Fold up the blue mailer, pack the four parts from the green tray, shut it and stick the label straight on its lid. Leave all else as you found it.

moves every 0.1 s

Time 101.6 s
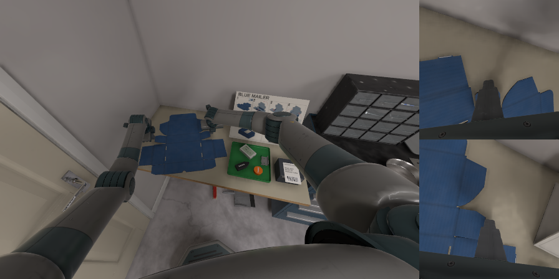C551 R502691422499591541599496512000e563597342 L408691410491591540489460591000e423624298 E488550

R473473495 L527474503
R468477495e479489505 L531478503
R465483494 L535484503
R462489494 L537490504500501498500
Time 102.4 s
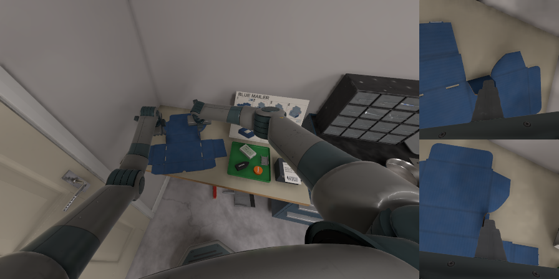C551 R483682420494591540599501513000e551594344 L428681413497591541489459590000e431623300 E488550

R472521496499498509500 L528525503500502491500
R479528496499498509500 L523531503501502491500
R483533496499498510500 L519532502501502491500
R487533496500498509500 L515533500501501491500
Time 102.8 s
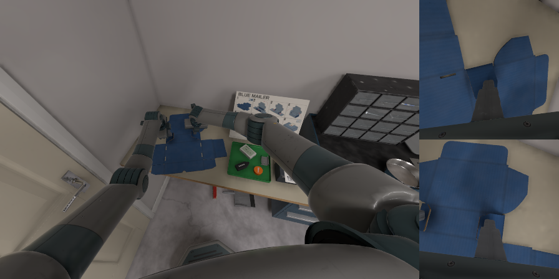C551 R475690419484591538598511515000e547600340 L436691414506591541487460591000e434623300 E488550

R491524497 L510524499501501494500
R497511498e491505496 L504511498
R511488500502500499500 L490488496502500501500
R525471501503501496500 L476470494502499505500
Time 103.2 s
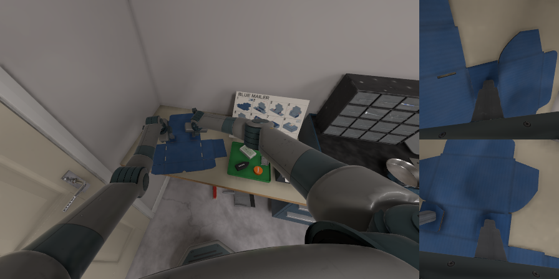C551 R473696419479590538597516516000e545603339 L438696414511590542485460590000e434622301 E488550

R538455502505502494500 L463455493503498508500
R542449500506502493500 L459449491504498509500
R544453491505502492500 L460453481503498509500
R543460480504502493500e547479507 L463461470502498508500
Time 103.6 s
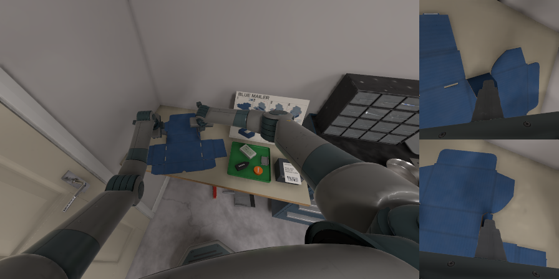C551 R485682419486589544599508515000e561596343 L426682411502589546487455588000e429628295 E488550

R539475464501502494500e547486501 L471476455500498506500e480526467
R535488451499501495500e545493496 L478489443499499504500
R531499441498501496500e541501492 L484499436498499503500
R530503437498501497500e538504490 L486504432497500502500
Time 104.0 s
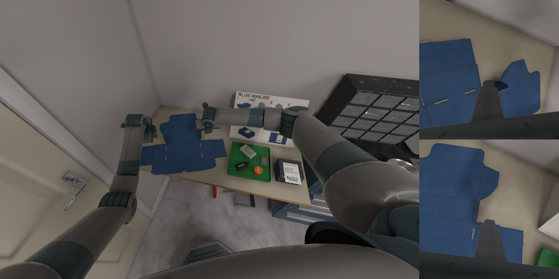C551 R496676406492589545599502513000e577593342 L418676396496589546488454588000e423638282 E488550

R529505436497501497500 L487505431497500502500
R529505437 L488506431496500502500
R528508437497500497500 L488508432496499502500
R527511439497501497500e527509487 L488511434
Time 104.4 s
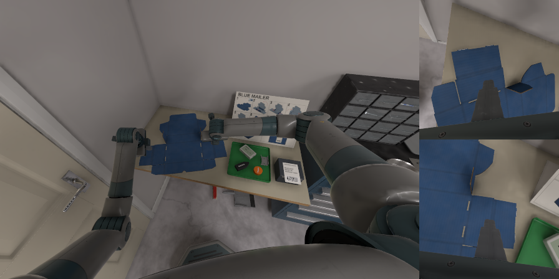C551 R505678387494590543599500513000e589595338 L414678375494590543489457590000e420647266 E488550

R524520446 L489521442497499501500
R519531456498501498500 L491532452
R513543470 L494544468498500501500
R507549483499500499500e496524489 L497549482e500508475
